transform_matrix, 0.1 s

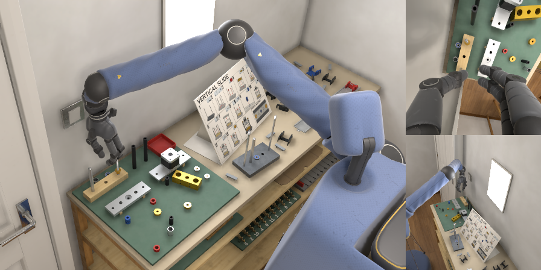R 822 197 1061, -6 -4 -100, -97 -22 6, 22, tips 0 -23 177, 15 22 178, -15 21 178. Base. Camera -219 916 2334, 47 -56 -68, -73 -69 6
matrix: 0.223 -0.973 -0.055 0.822 -0.974 -0.221 -0.040 0.197 0.027 0.063 -0.998 1.061; gripper: 0.022; thumb: 0.000 -0.023 0.177; index: 0.015 0.022 0.178; middle: -0.015 0.021 0.178
base: 0.000 0.000 0.000

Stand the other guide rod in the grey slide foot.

matrix: 0.229 -0.972 -0.044 0.846 -0.973 -0.227 -0.038 0.238 0.027 0.052 -0.998 1.053
